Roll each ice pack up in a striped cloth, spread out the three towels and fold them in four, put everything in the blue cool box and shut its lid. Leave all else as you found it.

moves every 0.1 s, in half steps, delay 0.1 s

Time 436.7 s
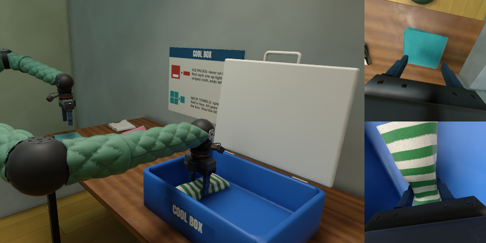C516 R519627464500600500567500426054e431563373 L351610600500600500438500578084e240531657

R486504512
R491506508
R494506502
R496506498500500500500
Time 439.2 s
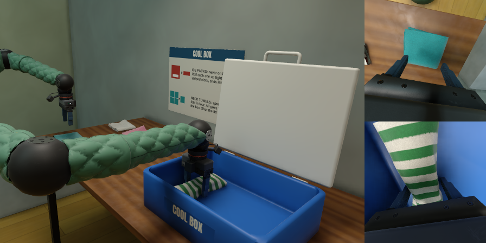C516 R517629466500600500567500426076e431563373 L351610600500600500438500578084e240531657

R497488500
R497480500
R497466500
R497456500
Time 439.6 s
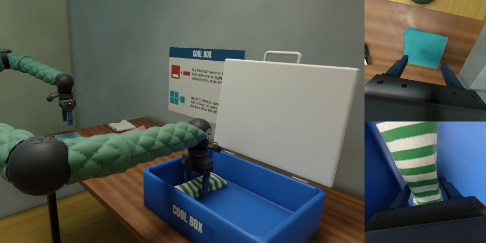C516 R517627466500600500567500426076e431563373 L351610600500600500438500578084e240531657

R497448500
R496442501
R494434502500494500500
R490424506500488500500
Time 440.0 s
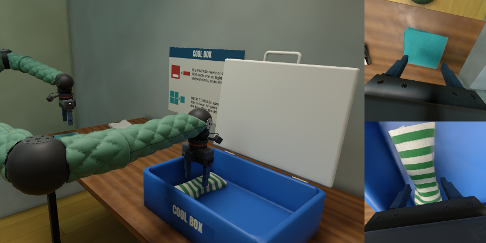C516 R517618466500600500567500426076e431562373 L351610600500600500438500578084e240531657

R482416513500486500500
R476414518500486500503
R471432522500484500500
R468456525500482500500
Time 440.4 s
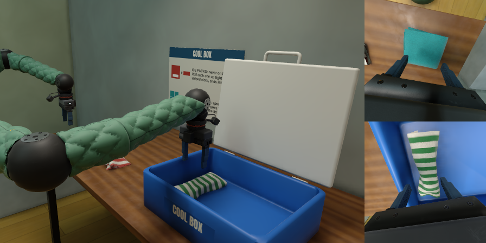C516 R514601468500600500574500432076e431560373 L351610600500600500438500578084e240531657

R460478530498476501500
R451488538498472501500
R438492548500470500500
R431494555501470502500
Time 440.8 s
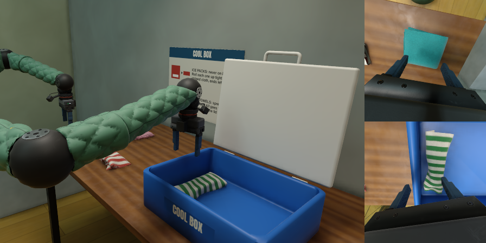C516 R507595475500600499584500446079e432559374 L351610600500600500438500578084e240531657

R422494560501468502503e510482521
R419494565500470500500
R414492569500470500500
R408496571501468502500
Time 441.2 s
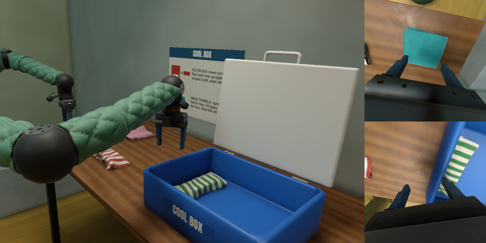C516 R491595487500600500594500466082e433557376 L351610600500600500438500578084e240531657

R410496570501470502500
R411494569500470500500e521468543
R413496567500468500500
R417494564501470502503
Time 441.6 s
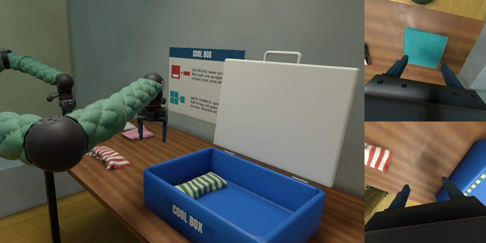C516 R473595502500600499599500488082e436553382 L351610600500600500438500578084e241531657

R424498558501470502500
R428500554501470502500
R431504552500472500500
R430508550500472500500e520476554
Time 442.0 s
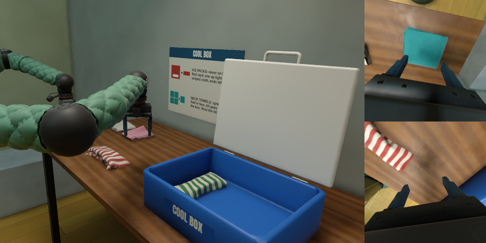C516 R457595515500600500599500511085e440549390 L351610600500600500438500578084e241531657

R430512550501472502500e519472555
R431516549501470502500e519476555
R430520547500470500500e520482560
R431524546500472500503e520486562
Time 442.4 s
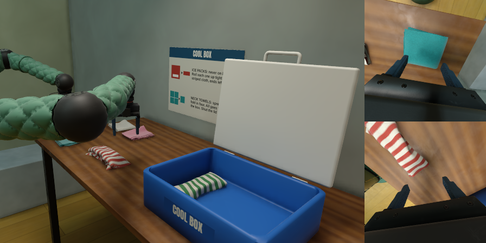C516 R443598526500600500595500531085e443544400 L351610600500600500438500578084e241531657

R430526545501472502500e517482562
R433526545501472502500
R432530543500470500500
R435532541500470500500
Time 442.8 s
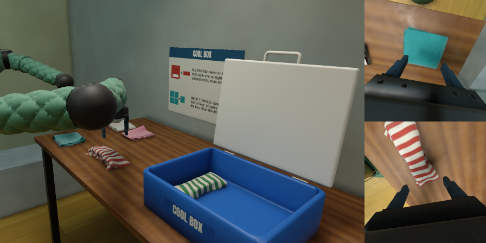C516 R429604536500600500586500551088e446540411 L351610600500600500438500578084e241531657

R447526533503476500500
R462516523503484500500
R478506511500492500500
hold
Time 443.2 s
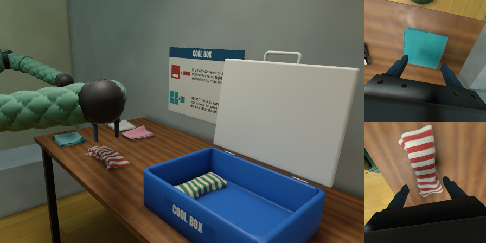C516 R418610543500600500576500565088e449539421 L351610600500600500438500578084e241531657

R497498500
hold
hold
hold
R497508500
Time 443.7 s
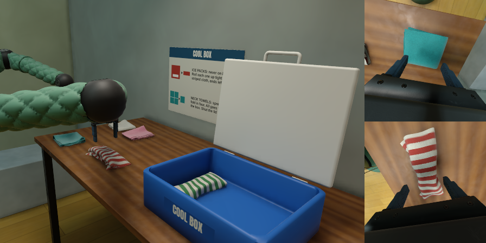C516 R417611543500600500575500566088e449539423 L351610600500600500438500578084e241531657

R497520500e503502513
R500532500e505506515
R500540503502500499497e506514516
R500548503e507518518
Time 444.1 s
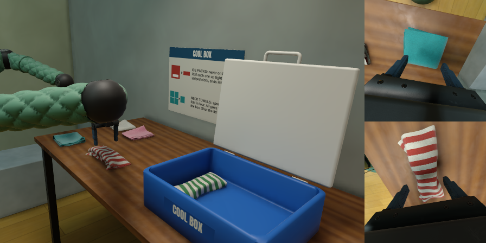C516 R417616544500600500575500566088e449540423 L351610600500600500438500578084e241531657

R498550501e507518518
R500548500e506516519
R500548500
R498538501
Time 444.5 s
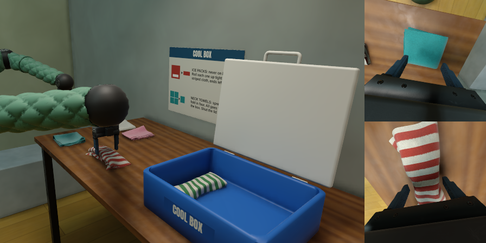C516 R418627544500600500575500566085e450543425 L351610600500600500438500578084e241531657

R498524501
R498512501
hold
hold
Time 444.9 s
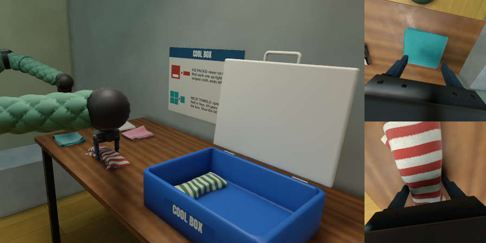C516 R418633544500600500575500566085e451546426 L351610600500600500438500578084e241531657

hold
R499496498500500500471
hold
hold
hold
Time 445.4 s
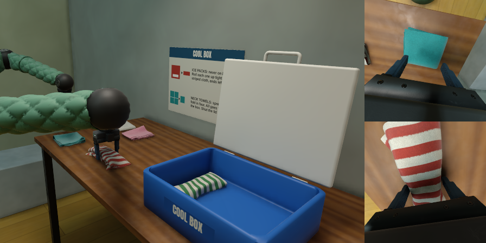C516 R418633544500600500575500566072e451546426 L351610600500600500438500578084e241531657

hold
hold
R497496500500500500490
R497496500500500500490
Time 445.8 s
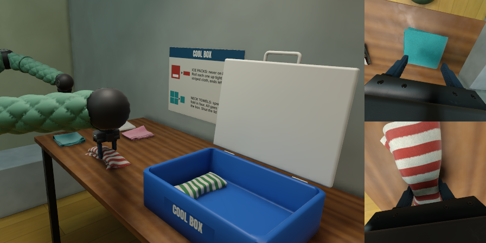C516 R418633544500600500575500566053e451546426 L351610600500600500438500578084e241531657

R497498500500500500490
R497498500500500500490
R497496500500500500490
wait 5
R497486500
R499474498
R499460498
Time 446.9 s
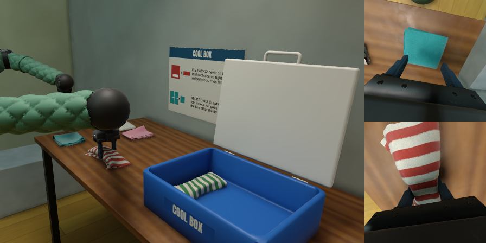C516 R418632544500600500575500566053e451546426 L351610600500600500438500578084e241531657

R497448497
R499444496e497482497
R502444496e497482497
R503446495e497486497
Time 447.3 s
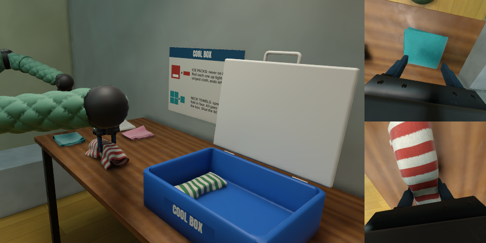C516 R418623544500600500575500566053e450543424 L351610600500600500438500578084e241531657

R505444493e496486495
R508444488500508500500e495488488
R516442481500516500500e494492481
R527440474500522500500e492494472
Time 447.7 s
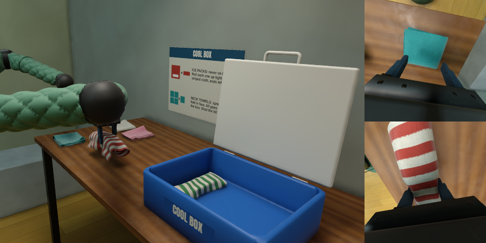C516 R420612542500600500577500564053e449540420 L351610600500600500438500578084e241531657

R539438466499522498500e490494464
R549436455499522498500
R556436449500522500500
R562440443500522500500
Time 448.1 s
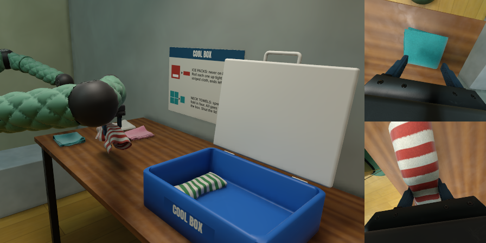C516 R428600535500600500586500551053e446539410 L351610600500600500438500578084e241531657

R568444441500522500500
R570450440499522498500e483512453
R568458441499522498500e485512458
R567468442499524498500e486514462
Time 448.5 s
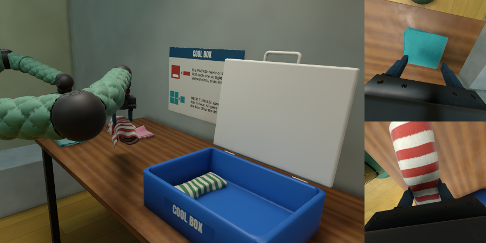C516 R443589523500600501593500536053e442543396 L351610600500600500438500578084e241531657

R565478444500524500500
R563486445500524500500
R565490447499526498500
R568490447499528498500
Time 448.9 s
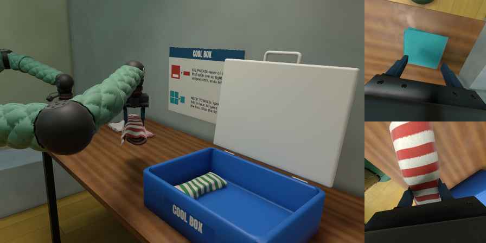C516 R457585510500600501598500520053e438548387 L351610600500600500438500578084e241531657

R571490444500528500500
R573490444500526500500
R575490443499526498500
R575490446499526498500
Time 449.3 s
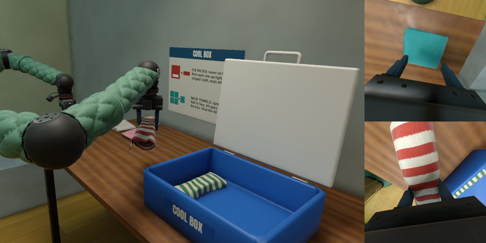C516 R473584499500600501600500500053e435553380 L351610600500600500438500578084e241531657

R575492446500526500500
R576492445500528500500
R575492443499528498500e497498497
R575492443499528498500e499496498
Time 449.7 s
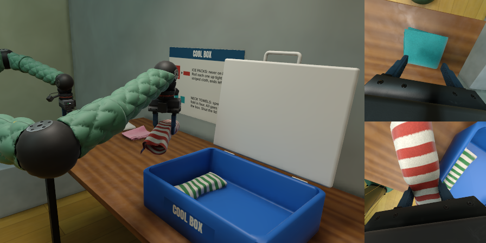C516 R489583487499600500598501480053e433556377 L351610600500600500438500578084e240531657

R573492444499526498500e501494504
R569494445499526498500
R566492445502526499500
R562494446502522499500
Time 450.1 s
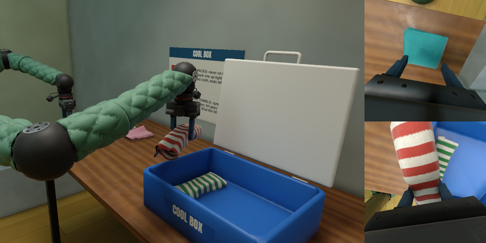C516 R506583475500600500592500461053e432556376 L351610600500600500438500578084e240532657

R559496446499518498500
R558496447499516498500
R558498447499516498500
R554500446500514500500
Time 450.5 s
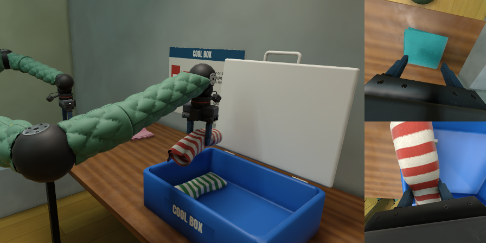C516 R519583464500600500585500448053e432557376 L351610600500600500438500578084e240531657

R554502443500514500500
R552502444500514497500
R551504446500514497500
R548504445500514500500e507484518
